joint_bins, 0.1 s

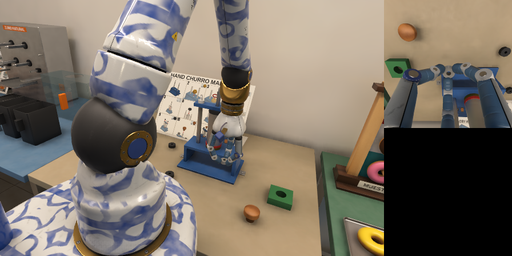R joints 21 23 9 127 -7 30 -67, 407 -83 139, 0 0 -100, 51 86 0, 17, tips 0 -15 146, 15 9 146, -15 9 146. Torso joints 579. Base. Camera -162 -204 511, 83 34 -44, 40 -91 5

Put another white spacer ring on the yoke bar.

128 120 130 117 131 147 127 4 128 128 128 128 128 128 128 128 128 128 128 128 128
